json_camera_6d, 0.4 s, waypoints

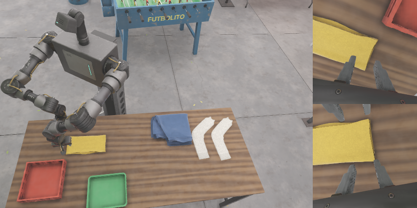R -633 189 1414, -1 75 67, -97 14 -18, 39. L -611 279 1353, -11 42 90, -97 14 -18, 39. Base. Camera 2239, 8 -57 -82
{"right": {"position": [-0.633, 0.189, 1.414], "rotation": [0.228, 0.651, -0.724, -0.974, 0.144, -0.177], "gripper": 0.039}, "left": {"position": [-0.611, 0.279, 1.353], "rotation": [0.204, 0.896, -0.394, -0.973, 0.141, -0.182], "gripper": 0.039}, "base": [0.000, 0.000, 0.000]}

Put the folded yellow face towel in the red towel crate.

{"right": {"position": [-0.655, 0.249, 1.477], "rotation": [0.118, 0.646, -0.755, -0.990, 0.131, -0.042], "gripper": 0.038}, "left": {"position": [-0.641, 0.333, 1.420], "rotation": [0.138, 0.896, -0.422, -0.990, 0.132, -0.045], "gripper": 0.039}, "base": [0.000, 0.000, 0.000]}
